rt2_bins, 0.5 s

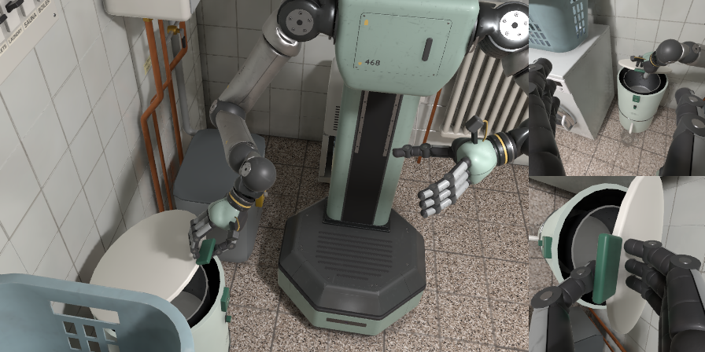R 529 -393 800, 37 -50 -78, 20 -78 59, 24, tips 0 -25 145, 23 17 146, 0 17 146, -23 17 146. L 514 31 1102, 31 -91 -28, -95 -30 -10, 126, tips 0 76 145, 23 -74 147, 0 -74 147, -23 -74 147. Camera 1249 -126 1811, -69 -12 -71, -17 99 0

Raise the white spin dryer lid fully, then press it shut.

0 128 81 189 144 113 116 241 128 126 128 128 124 128 128 124 128 128 124 128 128 128 128 128 128 128 0 128 128 128 128 128 128 128 128 128 128 128 128
